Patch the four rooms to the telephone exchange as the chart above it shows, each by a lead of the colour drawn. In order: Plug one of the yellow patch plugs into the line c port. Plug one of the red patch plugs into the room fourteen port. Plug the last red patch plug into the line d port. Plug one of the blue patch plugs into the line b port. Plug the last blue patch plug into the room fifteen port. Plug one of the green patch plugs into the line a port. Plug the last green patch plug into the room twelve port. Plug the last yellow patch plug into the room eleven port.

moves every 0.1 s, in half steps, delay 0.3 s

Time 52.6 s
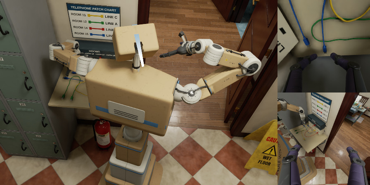C548 R555696505455560566577488563126t500426646i500574647e635677457 L377825588464592514487510401036t500527646i500474647e392732534

L503504497
hold
hold
hold
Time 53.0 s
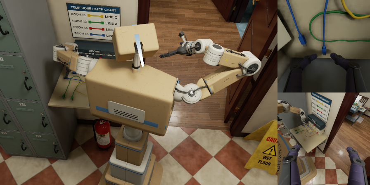C548 R555696505455560566577488563126t500426646i500574647e635677457 L377830588464592513489510401036t500527646i500474647e394734535

hold
hold
L505496497
hold
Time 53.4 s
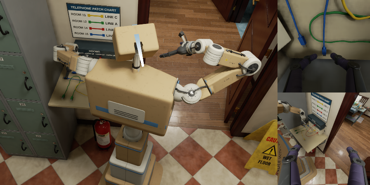C548 R555696505455560566577488563126t500426646i500574647e635677457 L377830588464592513489510401036t500527646i500474647e394734535

hold
hold
hold
L494510498t500495500i500505500
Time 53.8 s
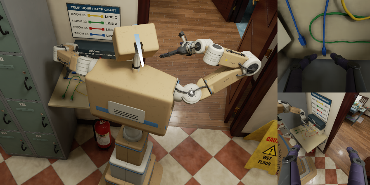C548 R555696505455560566577488563126t500426646i500574647e635677457 L377830588464592513489510401036t500527646i500474647e394734535

L488526499
L484536500t500495500i500505500
L484534500502498501500t500495500i500505500
L487526501t500495500i500505500
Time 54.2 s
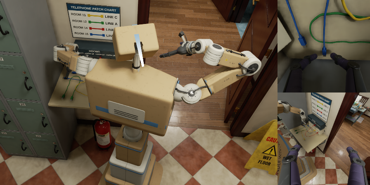C548 R555696505455560566577488563126t500426646i500574647e635677457 L376832589464592513489510401031t500524646i500476647e396736535

L494516498t500495500i500505500
Lt500495500i500505500
Li500505500
Lt500496501i500505500
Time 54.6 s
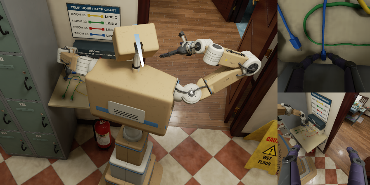C548 R555696505455560566577488563126t500426646i500574647e635677457 L373839589464592513490510401018t500517646i500482647e400740536

Lt500499500i500502499
Lt500490496i500516493
Lt500480490i500529484
L499500502t500474485i500537476
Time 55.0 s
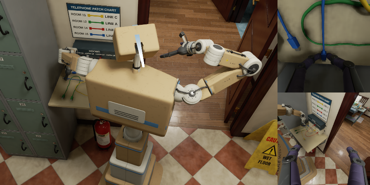C548 R556696504455560566577489563126t500426646i500574647e635677457 L373839589463592513490510401012t500515646i500486647e400741536

L502482501i500536477
L501460498i500536477
L500436485500502500500t500481491i500530484e456452486
L499426471500506500500t500486494i500523489
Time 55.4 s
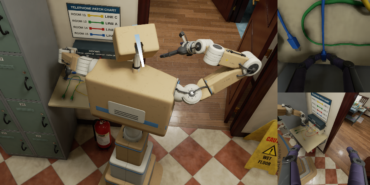C548 R555696505455560566577489563126t500426646i500574647e635677457 L373839589464592513490510401008t500513645i500488646e399740536

L499432440500512500500t500483492i500527486
L499446415498518499500t500480490i500530483
L499460394498522501500t500477488i500533480
L498468388498524499500t500475486i500536477
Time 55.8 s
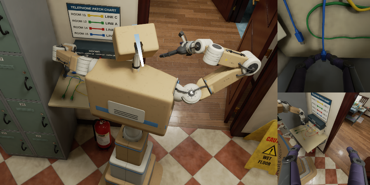C548 R555696505455560566577488563126t500426646i500574647e635677457 L373827586464592515487511401009t500513645i500488646e387729530

L498472380496524499500
L501474378496524499500
L500474382496524499500
L500474380496526499500
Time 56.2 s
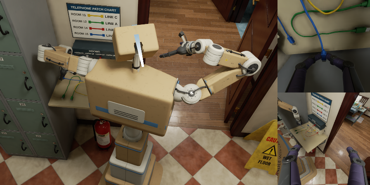C548 R555696505455560566577488563126t500426646i500574647e635677457 L372819566466592520471510405008t500512645i500488646e374718513

L500474380498526499500e486430420
L500474380498528499500e493430417
L504474381498530499500
L511472385498536499500
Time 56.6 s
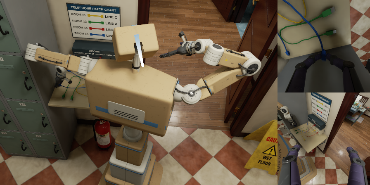C548 R555696505455560566577489563126t500426646i500574647e635677457 L372815542469592523455508411008t500512645i500488646e370704498

L527472397498548501500
L544472427498558501500e511470433
L561482487499560502500e504494470
L569494545499556502500e496516515
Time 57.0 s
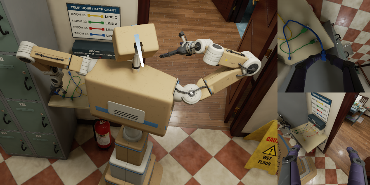C548 R555696505455560566577488563126t500426646i500574647e635677457 L374810519475593528436506423008t500512645i500488646e371692483

L570504582499546502500
L564508597498536501500t500481491i500530484
L556510601499530502500t500487494i500522490
L550510600499526502500t500490496i500517493
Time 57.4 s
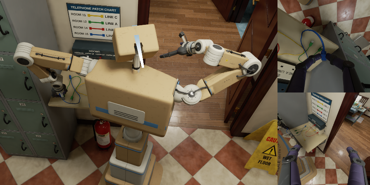C548 R555696504455560566577488563126t500426646i500574647e635677457 L386807519486593535411504454008t500512645i500488646e370693483

L552508600499524502500
L552508600499522502500
L552508600499522502500
L553508599499524502500
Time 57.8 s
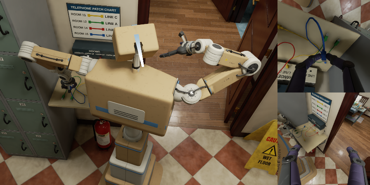C548 R555696505455560566577488563126t500426646i500574647e635677457 L398810541493593537404503474009t500513645i500487646e370703498

L551508598501524502500
L549510598501522502500t500488495
L548514593501520502500t500486494i500521490
L545518590501520502500t500483492i500525487
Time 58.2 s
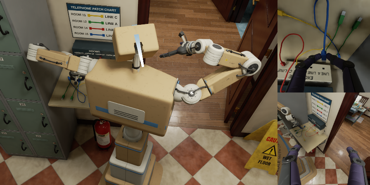C548 R555696505455560566577488563126t500426646i500574647e635677457 L409813562498593537400502490009t500513645i500487646e374716511

L533530579501514502500t500481490i500529484e545544557
L524540568501510502500t500478489i500532482e545538551
L512540549502504501500t500476487i500535479
L506534533t500475486i500536477
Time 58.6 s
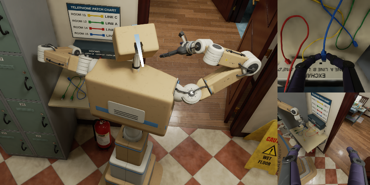C548 R555696505455560566577488563126t500426646i500574647e635677457 L418817582502593537400501505009t500513645i500487646e382726524

L500522516
L500512508
L499504502t500478488i500534480
L500500500t500484493i500526487
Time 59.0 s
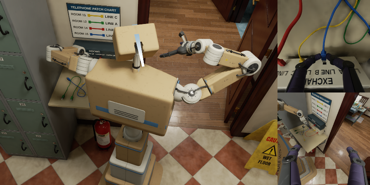C548 R555696505455560566577488563126t500426646i500574647e635677457 L420825592503593537400500508008t500512645i500488646e388731529

L501498498t500490496i500517493
hold
Lt500489495
hold
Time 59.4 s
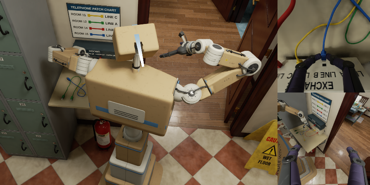C548 R555696505455560566577488563126t500426646i500574647e635677457 L420826593503593538400500508009t500513645i500487646e388732530

L501496498
L500494506497500495500
L500492515497500489500
L501492519
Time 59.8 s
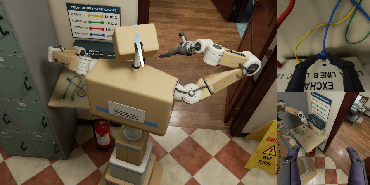C548 R555696505455560566577488563126t500426646i500574647e635677457 L420827593503593538400500507009t500513645i500487646e388732530

L502494517
L503496513
L503496511
L501496511
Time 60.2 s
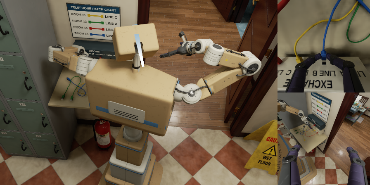C548 R555696505455560566577488563126t500426646i500574647e635677457 L420826596508593536400505507009t500513645i500487646e389732531

L503496513
L502496515
L504496518t500486494i500521490
L503496519t500483492i500525487
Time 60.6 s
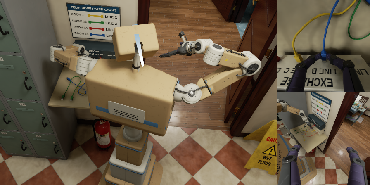C548 R555696505455560566577488563126t500426646i500574647e635677457 L420826599508593536400505508009t500513645i500487646e391733532

L503496521t500481490i500529484
L503496521t500478489i500532482
L504498518t500476487i500535479
L502496515t500475486i500536477
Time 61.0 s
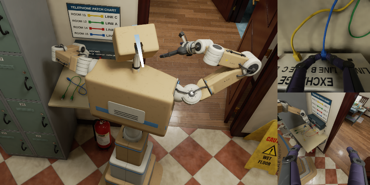C548 R555696504455560566577488563126t500426646i500574647e635677457 L421826600507593535400505508009t500513645i500488646e393733534

L502496515t500476487i500537477
hold
hold
L502496507
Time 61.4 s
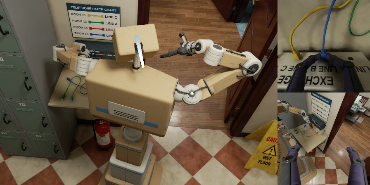C548 R555696504455560566577488563126t500426646i500574647e635677457 L421826601507593535400505508008t500512645i500488646e394734535

L501496496
L502496494
L502496492
L502496492
hold
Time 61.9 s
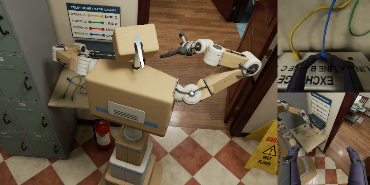C548 R555696505455560566577489563126t500426646i500574647e635677457 L421826601507593536400505507008t500512645i500488646e393733534

Lt500480490i500530483
hold
Lt500484492i500525487
Lt500494498i500509497
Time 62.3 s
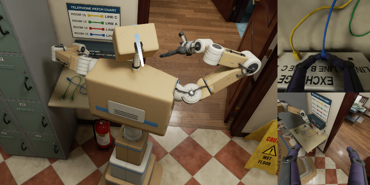C548 R555696505455560566577488563126t500426646i500574647e635677457 L421826601508593536400505507008t500513645i500488646e392733533

Lt500501500i500499500
Lt500503500i500497500
Lt500504500i500495500
Lt500512500i500487500
Li500489500
Lt500507500
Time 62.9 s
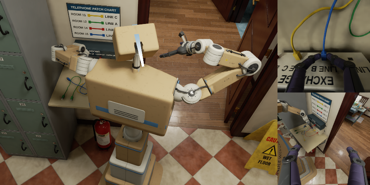C548 R555696505455560566577488563126t500426646i500574647e635677457 L421826600508593536400505507015t500517645i500485646e392733533

hold
hold
L499494496
L500484484499500502500
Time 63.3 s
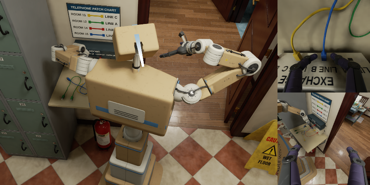C548 R555696505455560566577488563126t500426646i500574647e635677457 L421826600508593536400505507036t500527646i500474646e392733533

L498472468501500504500
L493460455501496504500
L483458448500490506500
L457466450500472506500
L431484457501456504500
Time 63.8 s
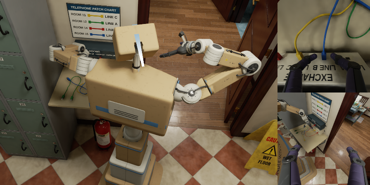C548 R555696505455560566577488563126t500426646i500574647e635677457 L420821595505593537400503507036t500527646i500474646e388730530

L409500468501442502500
L403508477502436501500
L398512480502432501500
L400514480502432501500
